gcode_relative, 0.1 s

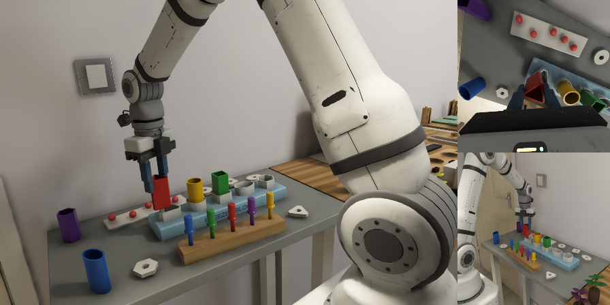R 550 113 130, 0 0 -100, 39 -92 0, 37. Base. Camera -94 346 409, 79 -54 -31, -58 -81 -6

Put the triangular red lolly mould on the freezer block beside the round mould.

G91 G1 X0.0 Y-3.7 Z0.4 A0.1 B0.0 C0.5 S31.4
